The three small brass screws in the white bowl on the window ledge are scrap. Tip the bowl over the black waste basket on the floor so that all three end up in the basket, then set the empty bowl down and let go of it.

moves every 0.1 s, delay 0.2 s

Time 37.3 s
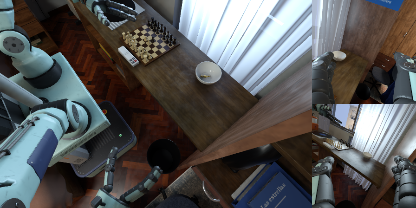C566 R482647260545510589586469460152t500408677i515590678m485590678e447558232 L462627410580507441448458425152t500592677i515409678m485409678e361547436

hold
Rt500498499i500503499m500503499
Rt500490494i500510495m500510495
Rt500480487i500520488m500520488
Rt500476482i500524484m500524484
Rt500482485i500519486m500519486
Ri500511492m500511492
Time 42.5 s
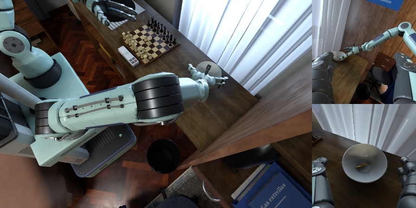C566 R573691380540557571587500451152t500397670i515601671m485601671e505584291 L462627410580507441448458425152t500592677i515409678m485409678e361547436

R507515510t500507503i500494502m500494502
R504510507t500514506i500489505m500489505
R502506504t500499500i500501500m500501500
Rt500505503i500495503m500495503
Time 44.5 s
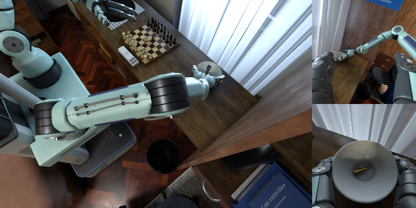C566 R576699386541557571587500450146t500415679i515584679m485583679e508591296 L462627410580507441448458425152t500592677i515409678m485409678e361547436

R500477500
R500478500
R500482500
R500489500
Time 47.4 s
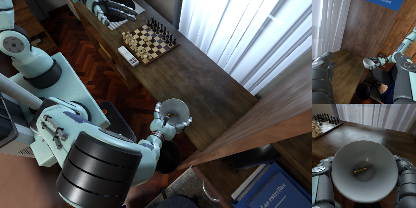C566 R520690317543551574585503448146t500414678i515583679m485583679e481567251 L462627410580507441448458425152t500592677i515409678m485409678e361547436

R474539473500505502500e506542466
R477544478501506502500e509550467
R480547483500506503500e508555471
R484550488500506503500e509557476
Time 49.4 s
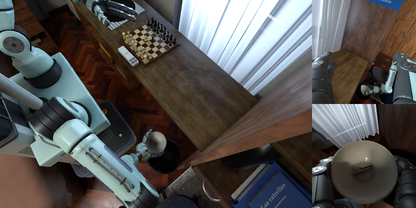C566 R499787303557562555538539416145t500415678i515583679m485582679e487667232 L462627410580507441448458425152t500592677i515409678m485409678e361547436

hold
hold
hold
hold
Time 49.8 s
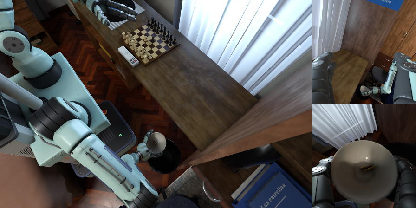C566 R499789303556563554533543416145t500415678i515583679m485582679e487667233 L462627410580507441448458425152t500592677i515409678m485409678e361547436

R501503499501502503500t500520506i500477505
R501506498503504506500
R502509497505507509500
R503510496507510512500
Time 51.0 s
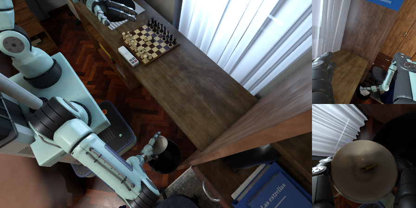C566 R502795300549567555487569428146t500413678i515582679m485581679e488666233 L462627410580507441448458425152t500592677i515409678m485409678e361547436

R505495497514510510500e493501493
R506495496515510509500
R506496496515510508500
R506496496515510507500
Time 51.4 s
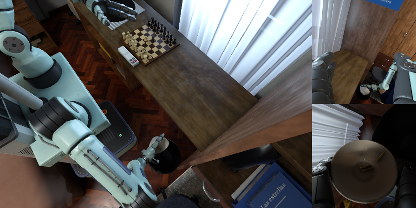C566 R505793299548562562464578449146t500413678i515582679m485581679e485666229 L462627410580507441448458425152t500592677i515409678m485409678e361547436

R506497496516510506500
R506497495517510505500
R506498494517509504500
R506498493517509504500
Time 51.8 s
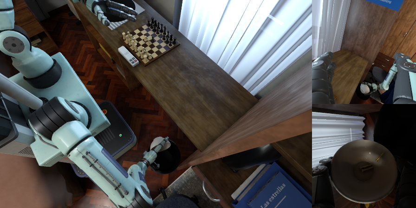C566 R508791298552552568451583474146t500413678i515582679m485581679e481670227 L462627410580507441448458425152t500592677i515409678m485409678e361547436

R505498494517509504500
R506499493517509504500
R506499492518508504500
R505499492518508504500
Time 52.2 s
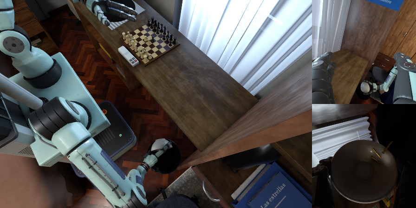C566 R510790295558540571445584498146t500413678i515582679m485581679e477675227 L462627410580507441448458425152t500592677i515409678m485409678e361547436

R503499492516506504500
R503499492513505504500
R503498494510503503500
R501499497506502502500
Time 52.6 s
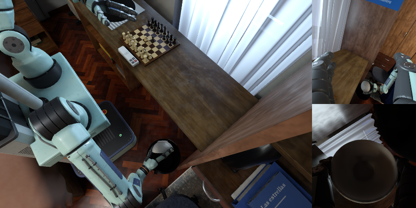C566 R512790292563525573441576525145t500413678i515582679m485581679e471685228 L462627410580507441448458425152t500592677i515409678m485409678e361547436

R501499498503501500500
hold
R500499500t500520506m500473505
hold
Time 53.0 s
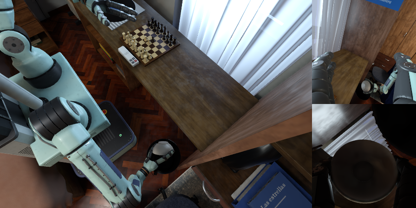C566 R513790291564521574440574531145t500413678i515582679m485581679e469687229 L462627410580507441448458425152t500592677i515409678m485409678e361547436

hold
hold
R502496501498499499500
R503490501495497498500
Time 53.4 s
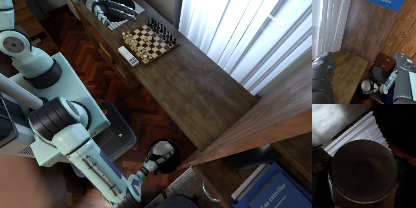C566 R513790291564521574440574531146t500413677i515582679m485581679e469687229 L462627410580507441448458425152t500592677i515409678m485409678e361547436

R506482502491495496500
R508476504488493493500
R509472505486491491500
R508471504485490491500
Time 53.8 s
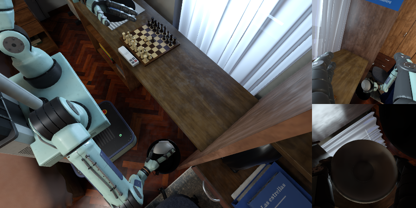C566 R515783292561526575443581518146t500413677i515582679m485581679e474677226 L462627410580507441448458425152t500592677i515409678m485409678e361547436

R507470503486491491500
R506470504486491490500
R505470503486491489500
R504470501486492489500
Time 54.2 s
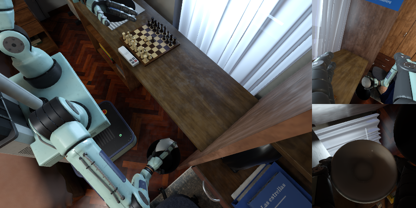C566 R517773293556534575452588495146t500413677i515582679m485581679e480664224 L462627410580507441448458425152t500592677i515409678m485409678e361547436

R502470500487492489500
R501470500487492489500
R500470499487492489500
R499470498487492488500
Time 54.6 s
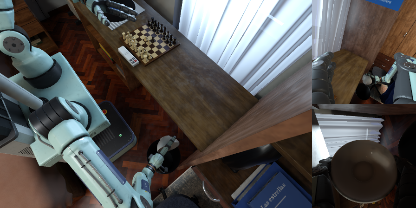C566 R519760294553542574471590469146t500413677i515582679m485581679e484644221 L462627410580507441448458425152t500592677i515409678m485409678e361547436

R498470497487493488500
R496470496487493488500
R495470495487492488500
R494470494487492488500e490468495
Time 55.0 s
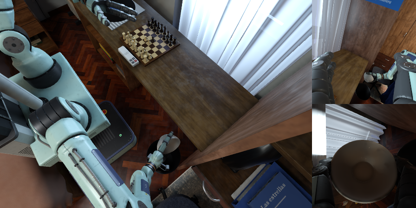C566 R518747292553548570491585448146t500413677i515582679m485581679e484629220 L462627410580507441448458425152t500592677i515409678m485409678e361547436

R494470494488492487500
R493469494488492487500
R493469495488492487500
R494469495488492488500
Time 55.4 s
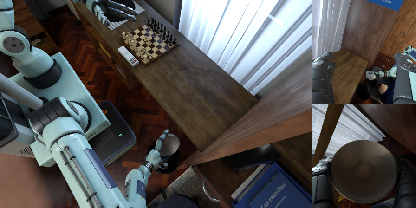C566 R515735290554552566512573433146t500413677i515582679m485581679e480614218 L462627410580507441448458425152t500592677i515409678m485409678e361547436

R494469496488492488500
R495469496488491487500
R496469498488491487500
R498468500489491488500
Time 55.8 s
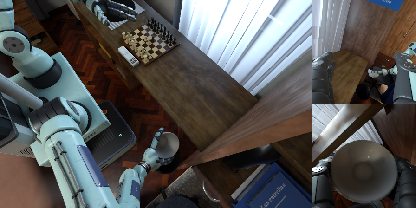C566 R513724288556554563530558424146t500413677i515582679m485581679e477603219 L462627410580507441448458425152t500592677i515409678m485409678e361547436

R501467505489490488500
R504466509489489488500e492464516
R509465515489489489500e493463520
R514465520489489489500
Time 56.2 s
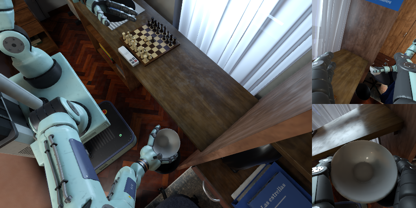C566 R513709289557555562552534422146t500413677i515582679m485581679e473584225 L462627410580507441448458425152t500592677i515409678m485409678e361547436

R520466527490489490500
R524468533492489491500
R528472539493489492500
R530477542494491494500
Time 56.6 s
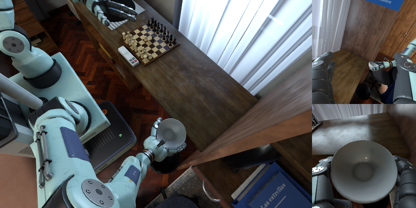C566 R521695300555556562568514428146t500413677i515581679m485581680e472570237 L462627410580507441448458425152t500592677i515409678m485409678e361547436

R532483545496492495500e512493523
R532489546497493497500e515501519
R532494546498494498500
R532497547499494498500
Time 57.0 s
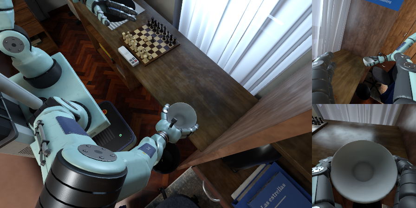C566 R532688316551556565576505435146t500413677i515581679m485581680e476566246 L462627410580507441448458425152t500592677i515409678m485409678e361547436

R532499547499495498500
R531500547499496499500e524514522
R530501547499497500500e523515522
R530502548500498500500e524517524
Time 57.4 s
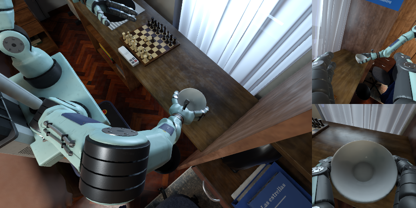C566 R546687336547557568581502442146t500413677i515581679m485581680e485570254 L462627410580507441448458425152t500592677i515409678m485409678e361547436

R530501548500498500500e523516527
R530500548500498500500e521516530
R529499548499499499500e519515531
R529499549499499499500
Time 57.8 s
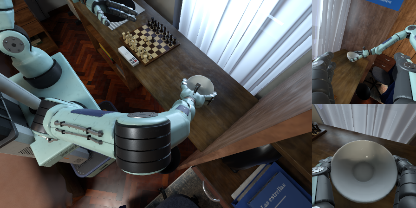C566 R561688359544557570584502446146t500413677i515581679m485581680e497578267 L462627410580507441448458425152t500592677i515409678m485409678e361547436

R528501548
R527505545
R521512536
R514519524500500499500e512521525
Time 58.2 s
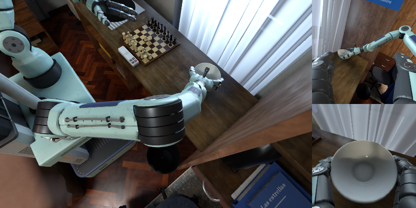C566 R571689377543557570585501447146t500413677i515581680m485581680e503584277 L462627410580507441448458425152t500592677i515409678m485409678e361547436

R507521511e509518515
R503517503e506513508
R501511499e503507504
R500508498e502504503
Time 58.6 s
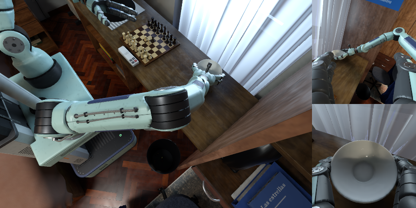C566 R576697387543557570585501447146t500412677i515581680m485581680e509594288 L462627410580507441448458425152t500592677i515409678m485409678e361547436

R500506499e501503502
R500504499e501503501
Rt500520506i500478505e500501500
R500502500499500500500
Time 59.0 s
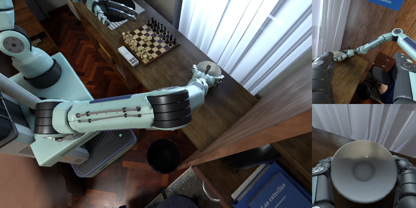C566 R576699386543557570585500447146t500412677i515581679m485581680e510595289 L462627410580507441448458425152t500592677i515409678m485409678e361547436

hold
hold
R500499500500500500500
hold
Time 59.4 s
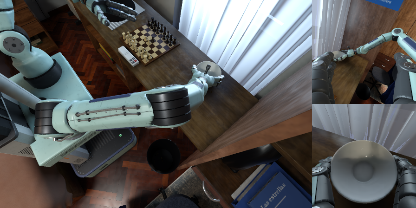C566 R576699386544557569585499447146t500412677i515581680m485580680e510595290 L461627410580507441448458425152t500592677i515409678m485409678e361547436

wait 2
R500500500t500517505i500482504m500478504
Rt500507502i500493502m500491502
Rt500500501i500500501m500500501
Rt500500501i500501500m500501500
Rt500501501
